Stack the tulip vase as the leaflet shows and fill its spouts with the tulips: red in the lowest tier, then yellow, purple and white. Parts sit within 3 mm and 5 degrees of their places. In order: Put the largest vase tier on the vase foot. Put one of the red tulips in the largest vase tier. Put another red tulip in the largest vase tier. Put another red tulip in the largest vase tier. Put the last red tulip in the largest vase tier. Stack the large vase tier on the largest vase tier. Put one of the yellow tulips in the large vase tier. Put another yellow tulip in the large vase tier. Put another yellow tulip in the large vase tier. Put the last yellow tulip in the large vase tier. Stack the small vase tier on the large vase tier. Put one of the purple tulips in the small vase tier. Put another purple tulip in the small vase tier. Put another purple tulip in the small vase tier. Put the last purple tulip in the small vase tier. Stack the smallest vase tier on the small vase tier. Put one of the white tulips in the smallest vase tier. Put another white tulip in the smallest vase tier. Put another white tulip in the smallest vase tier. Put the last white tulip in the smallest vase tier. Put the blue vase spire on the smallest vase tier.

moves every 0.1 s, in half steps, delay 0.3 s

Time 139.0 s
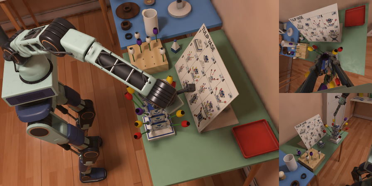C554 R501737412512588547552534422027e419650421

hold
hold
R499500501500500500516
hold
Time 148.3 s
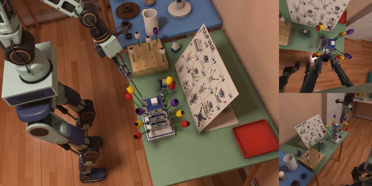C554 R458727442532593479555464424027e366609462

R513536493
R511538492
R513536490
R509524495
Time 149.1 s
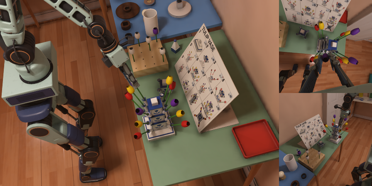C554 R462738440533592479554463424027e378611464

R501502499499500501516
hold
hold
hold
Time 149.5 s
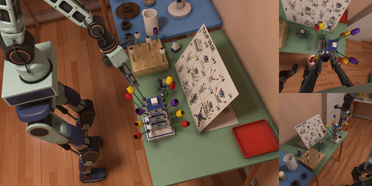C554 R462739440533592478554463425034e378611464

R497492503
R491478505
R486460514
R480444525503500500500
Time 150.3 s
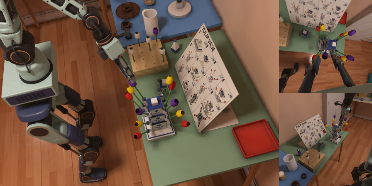C554 R458727448533592480554465424043e366609462

R513510615511500506500
R518522611510500504505
R522530606513498504500
R525538604513498504500
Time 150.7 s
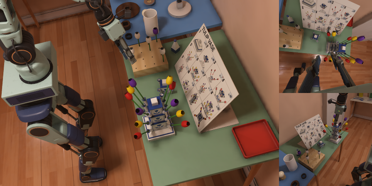C554 R460726469529595486555471422043e369609466

R526544602513500504500
R525544601513500504500
R526544602513500504500
R526544602513498504500e556532546
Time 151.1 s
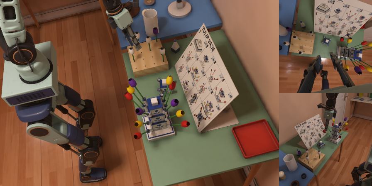C554 R466735494525597494556481420038e382613473

R526544602513498504500
R526544602513500504500
R526544600511500503500
R528548598511500503500
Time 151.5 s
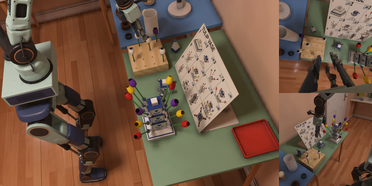C554 R471743514521598501557489419038e394620483

R528552598511500503500
R529556594510500502500
R525552581507498502500
R519546563506500500500
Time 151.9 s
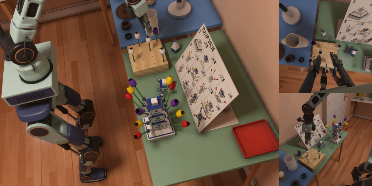C554 R477755538517598509557498418038e406631493

R513534537504500499500
R508518517
hold
hold
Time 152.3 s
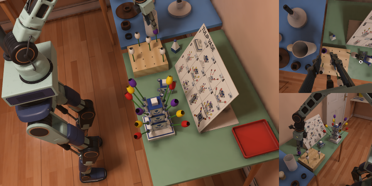C554 R481764550516598512557501418038e413641501

R501500499
hold
hold
hold
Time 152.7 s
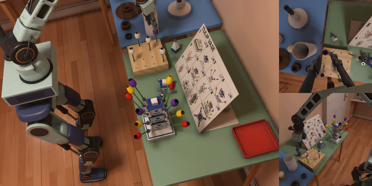C554 R481765550516598512558501418038e413642501

R504518501
R507538504
R511556506
R510558507
R507542504
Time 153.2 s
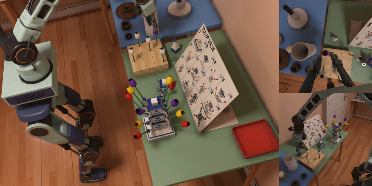C554 R482769551516598512558501418038e415645502

R503518503
hold
hold
R500500500500500500484
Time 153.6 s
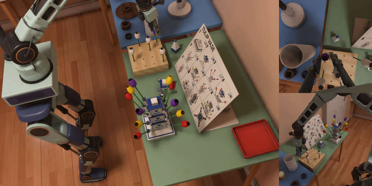C554 R484777552516598512558501418038e419651505

hold
hold
hold
R500498500
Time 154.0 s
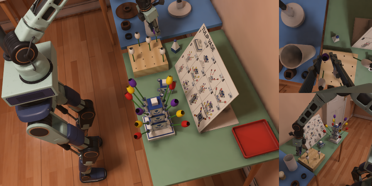C554 R484777552516598512558501418028e419651505

R500484500
R500466500
R500442500
R499424496
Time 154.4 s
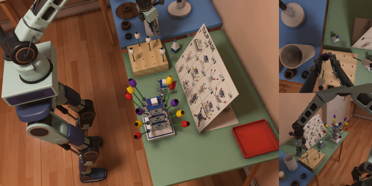C554 R484775552517598512558501418027e418650504

R500414480497502500500
R502416459494504503500
R504424435493508504500
R507432415490510507500
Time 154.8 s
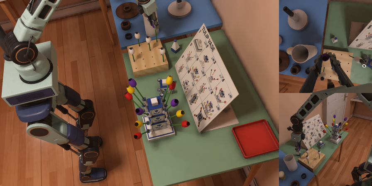C554 R483761550517598512557500418027e413641501

R507438404489510505500
R507444404489510505500
R509450403487510507500
R510454398487510507500
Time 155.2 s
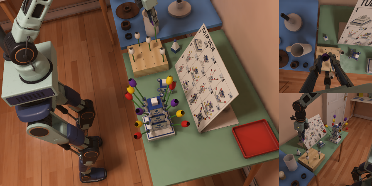C554 R485746533514599505552496415027e408632493

R513460398487512507500
R515462394486512505500
R515464397486510505500
R515464397486510505500
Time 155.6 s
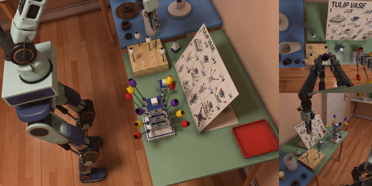C554 R487735511510599495545491411027e406628486

R515464394489512505500
R516468396489512505500
R519472393489510505500
R522482390486510505500
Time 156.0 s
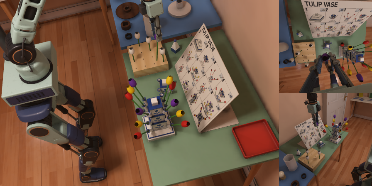C554 R490728489505599485538484409027e406626480

R523492392489510505500
R523502397490510504500
R519512413491506503500
R511518437493504501500
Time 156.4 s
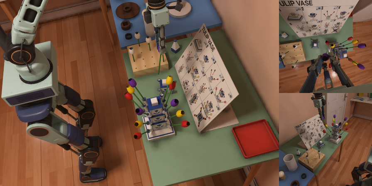C554 R494723465499597477532478408027e411628475

R504514463
R500508486
hold
hold
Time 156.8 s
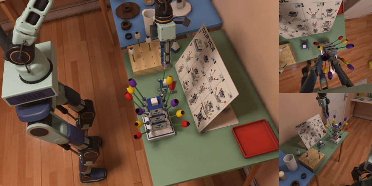C554 R497726450497596473528475408027e415632472

hold
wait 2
R500512497
R499524496
R497532491
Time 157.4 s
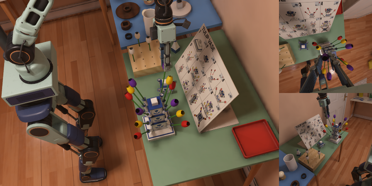C554 R497726450497596472529474408027e415632472

R495532489
R490534487
R492534489
R496524493
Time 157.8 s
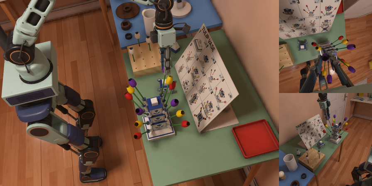C554 R496734448497596472529474408027e416633471

R499512496
hold
hold
hold
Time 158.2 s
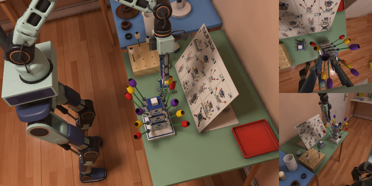C554 R495738446497596473529474408027e417633471

R500500500500500500516
hold
hold
hold
R500494503
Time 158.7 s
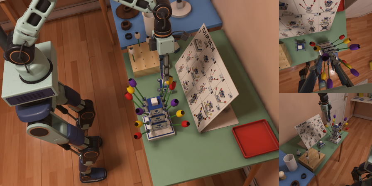C554 R495738446497596473529474408041e417633471

R500480506
R501464513
R501450521
R501454541503504500500
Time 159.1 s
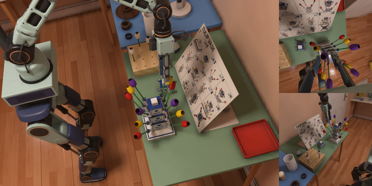C554 R495736447497596473528474408043e416633471

R497472564507508499500
R496506573509510497505
R494540575509510497500
R495568564510510499500
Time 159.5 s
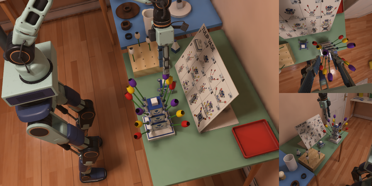C554 R495728454497597474526476407043e414631473

R495588552511512497500
R495598538511512497500
R498598530513512496500
R498600524513514496500
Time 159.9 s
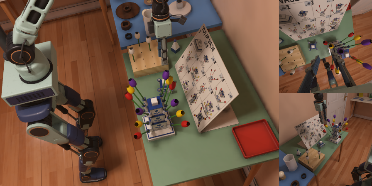C554 R494741470497598482517483403048e416634477

R497602520513514496500
R497602520513514496500
R497602520513514496500
R498592516513510496500
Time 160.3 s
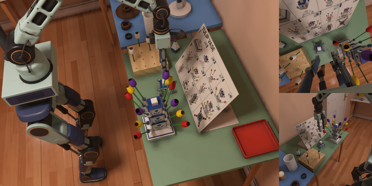C554 R493762476498600491507491401048e423641477

R500572514509506497500
R498546510504504499500
R500522506
R500506500
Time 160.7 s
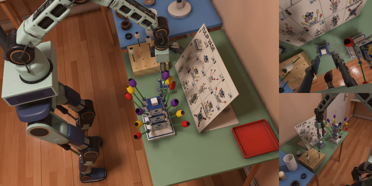C554 R492782479499600499499499400048e430651476

R500500500501500499500
hold
R500500500
hold
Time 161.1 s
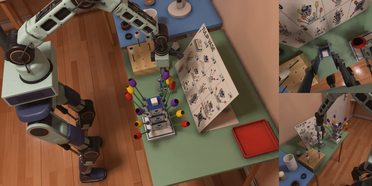C554 R492785480499600500498500400048e431652476

hold
R500512500499500499500
R500524500
R501538501
R501544501
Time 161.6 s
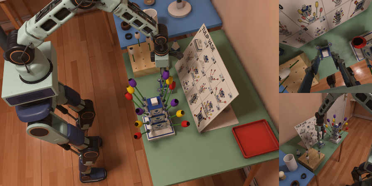C554 R492787480500600500498500400048e432653476

R500532500
R500514500
hold
hold
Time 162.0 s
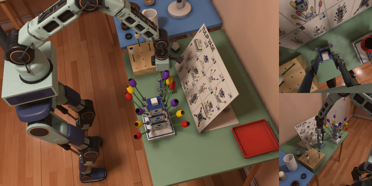C554 R493794480500600500498500400048e434658477

R499500499500500500471
hold
hold
hold
hold
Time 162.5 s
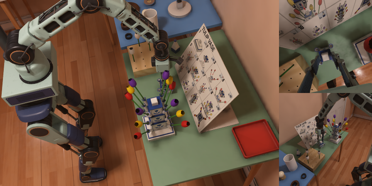C554 R493794480500600500498500400046e434658477

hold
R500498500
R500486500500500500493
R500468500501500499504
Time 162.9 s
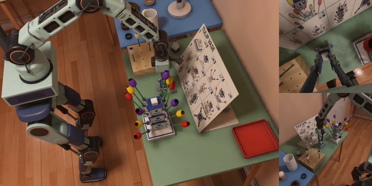C554 R493794480500600500498500400026e434658477

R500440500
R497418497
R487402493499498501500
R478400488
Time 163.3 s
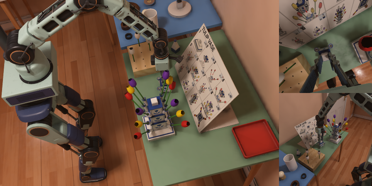C554 R492788480501600501498501400026e432653476

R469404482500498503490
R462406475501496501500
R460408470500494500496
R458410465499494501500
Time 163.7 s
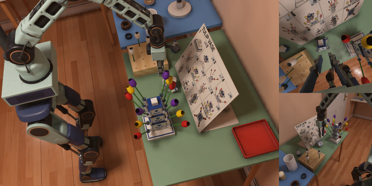C554 R487764477501600500500500400018e421638474

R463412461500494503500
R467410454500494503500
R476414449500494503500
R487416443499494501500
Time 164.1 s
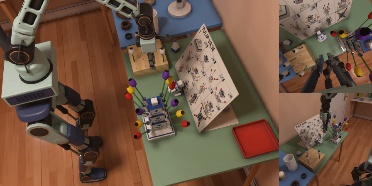C554 R479744469502600500505500400019e407625469

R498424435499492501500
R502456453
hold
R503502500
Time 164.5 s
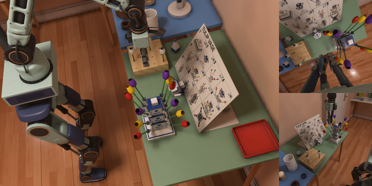C554 R476728458502600500509500400019e397618463

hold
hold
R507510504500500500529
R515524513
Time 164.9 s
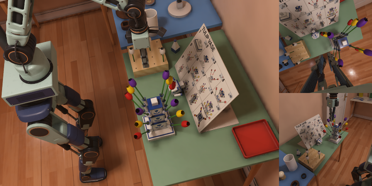C554 R476727456501600500510500400019e397618463

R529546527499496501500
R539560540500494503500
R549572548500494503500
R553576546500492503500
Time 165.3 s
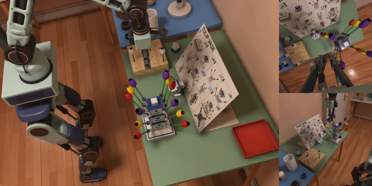C554 R481733460500600499512499401044e401621464

R556576546500490503500
R557576539500492503500
R562580532499492501500
R563582528499490501500
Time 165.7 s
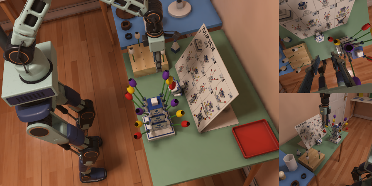C554 R491748469497600499517500401048e417633468

R560582525500490500500
R559584521501492501500
R556586515501492501500
R554588512500494500500
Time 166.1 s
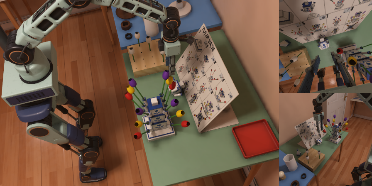C554 R504765475494600498523500403048e432652471

R539574509500496500500
R527558508
R514534503500498497500
R506514500
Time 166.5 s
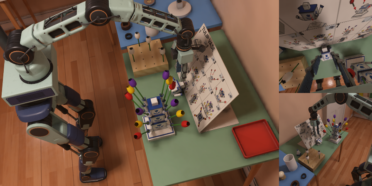C554 R514783478492600498528500404048e442675473

hold
hold
hold
hold
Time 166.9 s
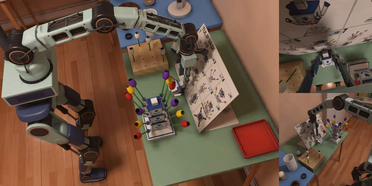C554 R516788479492600498529500404048e443680473

hold
R499514501
R499532501
R496550501
R496554499
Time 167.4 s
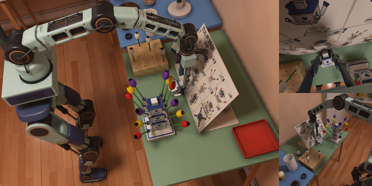C554 R516789479493600498528500404048e443680473

R499536499
R500516500
hold
hold
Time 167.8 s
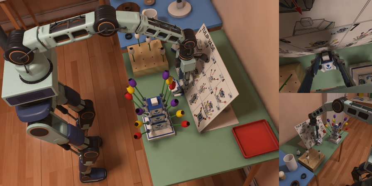C554 R515798479492600498529500404048e444686473

hold
R500500500499500499468
hold
R500500500500500500500
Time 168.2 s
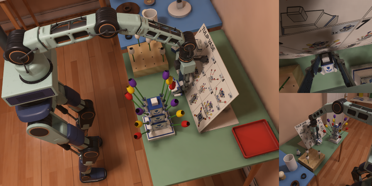C554 R515799479493600498529500404048e444687473

hold
hold
hold
R499498499
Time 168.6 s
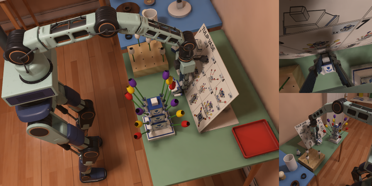C554 R515799479493600498528500404026e444686473

R499486499
R500468500
R500438503499504499500
R499416504497508494500
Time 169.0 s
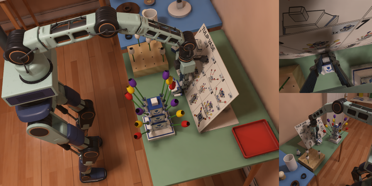C554 R515799479493600498529500404025e444685473

R494404508492514489500
R491408511489520483500
R490410513486524480500
R489414508486524480500
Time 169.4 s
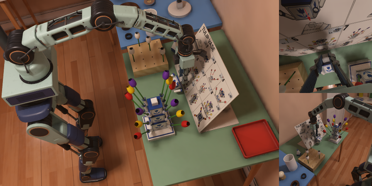C554 R515785479497600496524497403025e440670475

R489414505485524478500
R487416501485526478500
R487420498486526480500
R487420496486524480500
